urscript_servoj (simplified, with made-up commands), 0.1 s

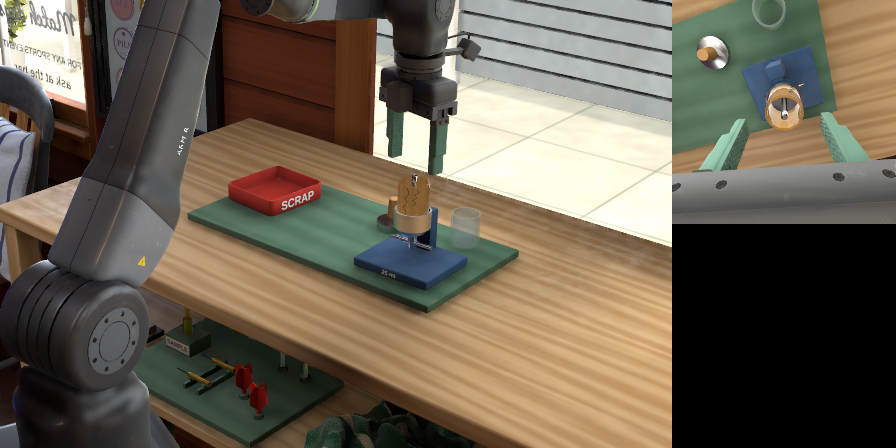R joints -26 39 61 0 80 -164, 610 198 187, 0 0 -100, 17 -99 0, 74. Torso joints 437. Base. Camera -195 -1047 754, 44 80 -41, 88 -47 1
servoj([-0.4578, 0.6849, 1.0583, -0.0010, 1.3966, -2.8569])
rq_move(83)
set_torso([0.437])
set_base([0.000, 0.000, 0.0000])

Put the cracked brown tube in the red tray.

servoj([-0.4587, 0.6901, 1.0639, -0.0025, 1.3869, -2.8561])
set_base([0.000, 0.000, -0.0001])
